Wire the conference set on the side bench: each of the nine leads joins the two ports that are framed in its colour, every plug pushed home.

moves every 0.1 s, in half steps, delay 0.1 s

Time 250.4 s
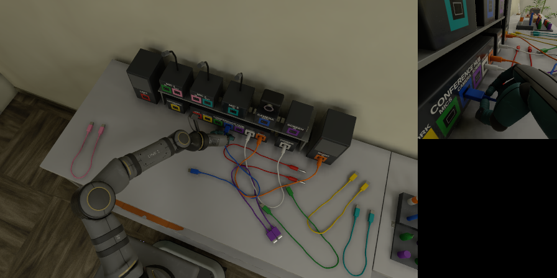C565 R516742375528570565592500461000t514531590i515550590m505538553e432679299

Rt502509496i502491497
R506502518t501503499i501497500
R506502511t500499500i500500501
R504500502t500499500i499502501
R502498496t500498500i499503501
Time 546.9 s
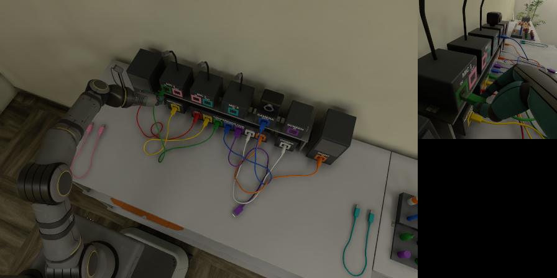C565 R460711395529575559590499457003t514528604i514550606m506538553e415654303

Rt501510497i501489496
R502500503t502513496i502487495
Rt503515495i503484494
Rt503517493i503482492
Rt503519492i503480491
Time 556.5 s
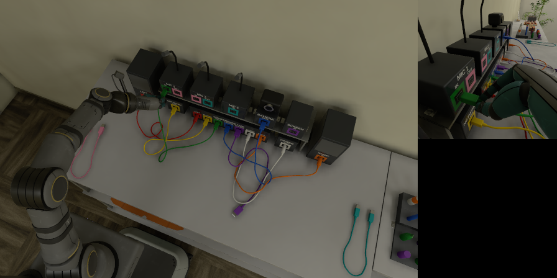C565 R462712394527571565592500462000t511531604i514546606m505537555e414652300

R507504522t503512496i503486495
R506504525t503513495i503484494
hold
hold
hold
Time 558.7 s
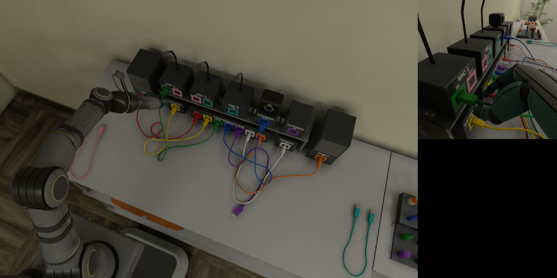C565 R462711394527571566592500462010t513524604i513556605m505536562e414651299

R495478484t500494500i500505500
R490470473
R484462455
R477456440
R478460441
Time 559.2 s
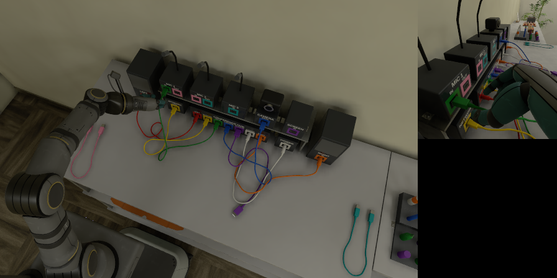C565 R460705388527570566592500462019t512517604i513562605m505536562e414646290

R482470453
R491484474
hold
hold
R500500500
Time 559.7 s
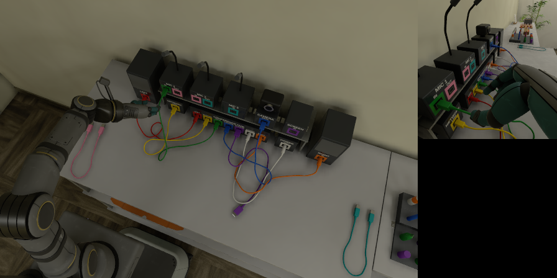C565 R457700380527570566592500462019t512517604i513562605m505536562e414644284

hold
R500500500
R489506498
R473514498
R444526495500498500500
R420536493500496500500
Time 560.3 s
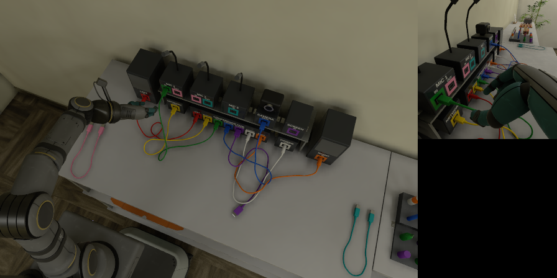C565 R452703380527570566593500462019t512517604i513562605m505536562e413644284

R401544491500494500500
R394548489500494500500
R389550488500494500500
R387552489498494501500
R387552489498494501500
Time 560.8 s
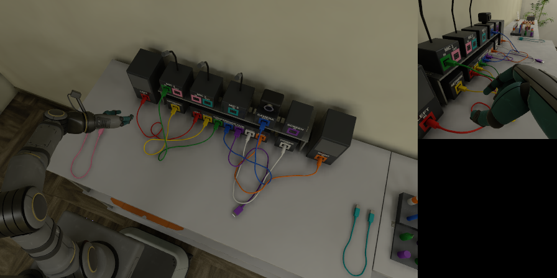C565 R428713377524570567594500466019t512517604i513562605m505536562e408645286

R389552488
R389550488501494502500
R387550489500494500500
R387550489500494500500
R389550488498494501500
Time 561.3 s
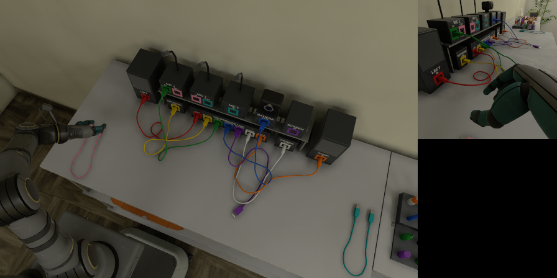C565 R402725375521570568595500470019t512517604i513562605m505536562e400650294

R393548490500494503500e446534528
R400544490e448536524
R422532493500496500500
R448522494
R473510498
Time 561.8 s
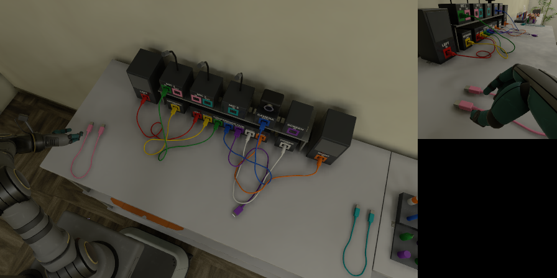C565 R381734373519571568596500473019t512517604i513562605m505536562e390657299

hold
hold
hold
R516506511500498500500t500502500i500498500
R528516521
R545528536500496500500t501507499i501494499m500500499
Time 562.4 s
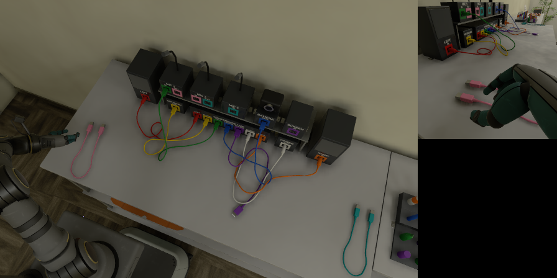C565 R381735374518571568597500474018t513518604i513561605m505536562e389658300

R551536542501496502500t500500501i500500501m500501500
R544540535t500504500i500496500
R528538521500498500500t500499501i500501501m500500501
R513530508t500499500
R505518504i500501500
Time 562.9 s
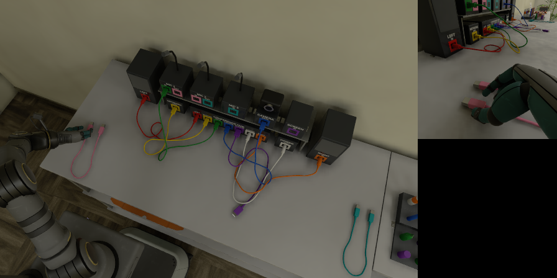C565 R389743381517571569597500476014t513521604i513558606m505537562e390661305

R503508500
hold
hold
Rt500503500i500497500
Rt500505500i500495500
hold
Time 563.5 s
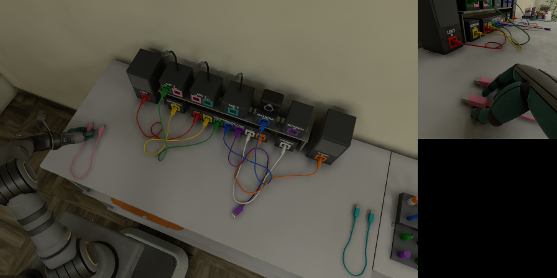C565 R389745381517571569597500476012t513521604i513557605m505536562e390662306

Rt500504500i500495500
Rt500504500i500495500
Ri500495500
Rt499504500i500494500
Rt499501500i500497500
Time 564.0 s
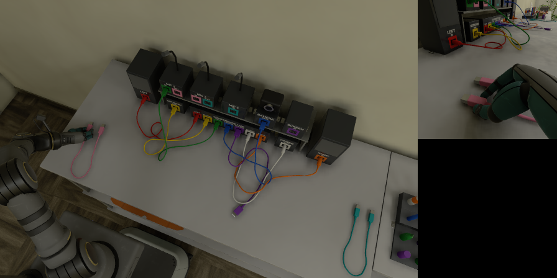C565 R389745381517571569597500476005t513526605i513550606m505536562e390662306

Rt500505499i501494498m500500499
Rt501510497i502490496m500500497
Rt501514495i502487494
Ri502488495m500500497
Rt501514495i502487495m500500497
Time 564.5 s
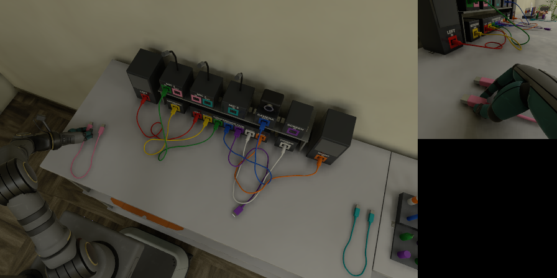C565 R389745381517571569597500476003t513527604i513549605m505537560e390662306

Rt501510497i502490497
Rt500506499i501494499m500500497
hold
Rt501508498i501491497m500500498
R503488500t501513496i502487495m500500498
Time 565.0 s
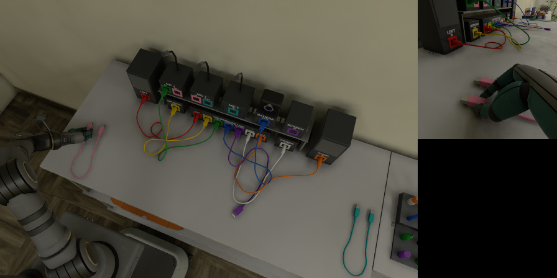C565 R389745381517571569597500476003t513527605i513549606m505537556e390662306

R503472500t502515495i503485494
R502450499t502516494i503485494m500501498
R502436499
R502432499m500501498
R503438500
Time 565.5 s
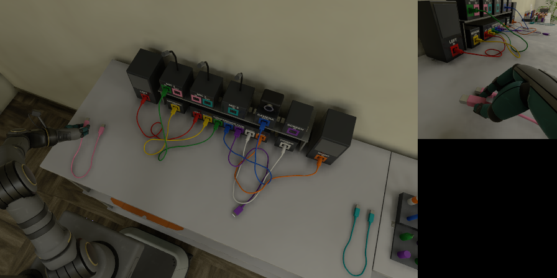C565 R389735381517571569597500476003t513528604i515549606m505538553e393657302

R503460500
R503480500
hold
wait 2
R504500499
R509498498
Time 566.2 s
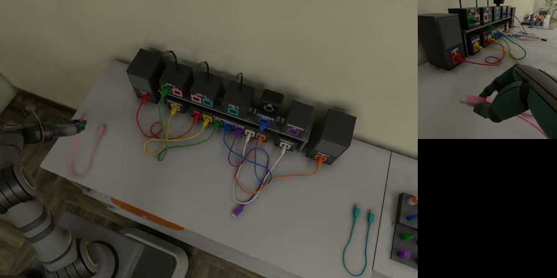C565 R389730381517571569597500476003t513528604i515549606m505538552e394655300

R513496498
R515496496t503515495
R515496496
R515494496
R516494498
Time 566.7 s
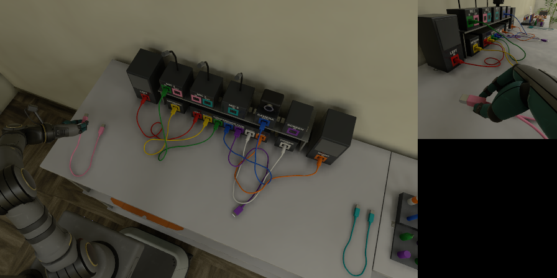C565 R392729380517570569597500476003t514528604i515549606m505538552e395654299

R516496498
R515496496500502500500
R515494496
R515494496
R515496496
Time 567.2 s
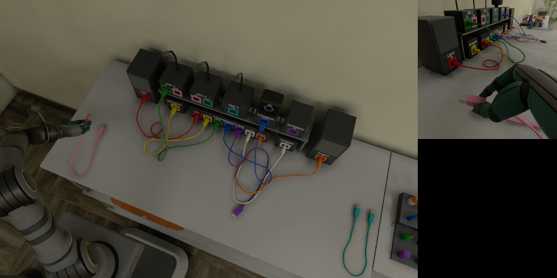C565 R395728379517570569597500476003t514528604i515549606m505538552e397653298

R515496496
R515496496
R516494498
R516496498
R515496496
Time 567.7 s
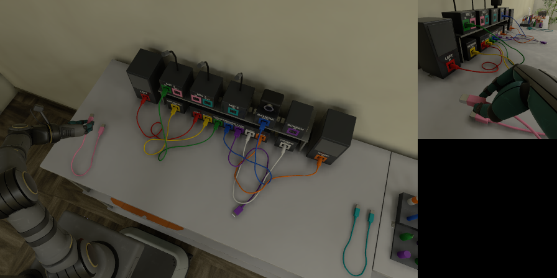C565 R398727379517570569597500476003t514528604i515549606m505538552e398652296

R515496496t504515495
R515494496501502502500
R515494496
R515496496
R515496496
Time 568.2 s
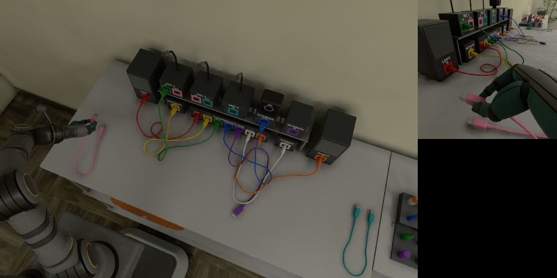C565 R401726378518570569597501475003t516527604i515548606m505538552e399651295

R516496498
R516496498
R515496496t500515495
R515496496
R515494496
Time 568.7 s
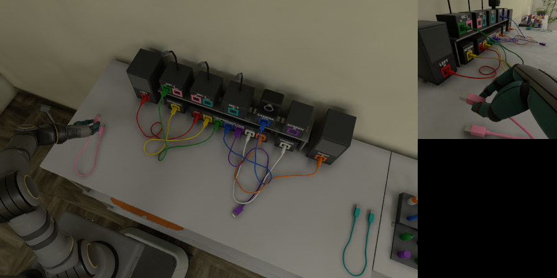C565 R404726377518570569597501475003t516527604i515548606m505538552e400650294

R516494498
R515494496500502500500
R515496496
R515496496
R516496498
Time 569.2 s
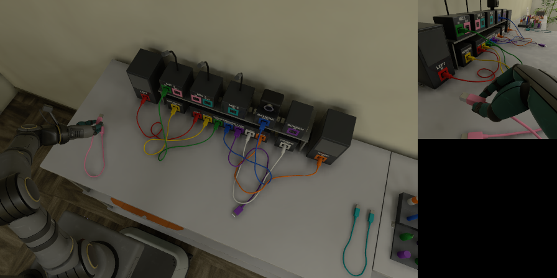C565 R406725377518570569597501474003t516527604i515549606m505538552e402649292

R516496498
R515496496
R515496496
R515494496
R515494496
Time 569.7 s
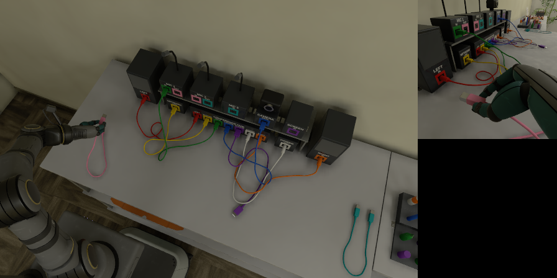C565 R410724376518570569597501474003t516527604i515549606m505538552e403648291

R513496498500502500500
R513496498
R515496496
R515496496
R516496498
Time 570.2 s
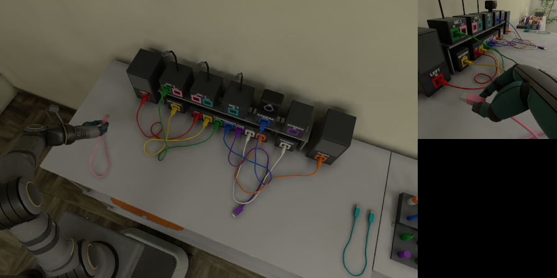C565 R412723375519570569596500473003t516527604i515549606m505538552e404647290

R516496498
R516494498
R515494496
R515496496
R515496496
